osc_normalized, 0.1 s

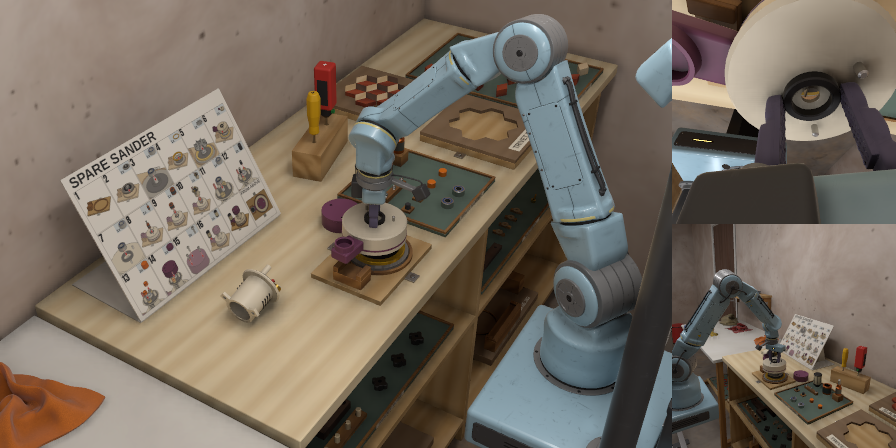R 506 -25 936, 0 1 -100, 43 -90 0, 41. Base. Camera -183 1172 1948, 44 -67 -60, -84 -54 -1

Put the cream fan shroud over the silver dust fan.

[-0.006, -0.015, -0.045, -0.003, -0.002, 0.034, 0.12, 0.000, 0.000, 0.000]
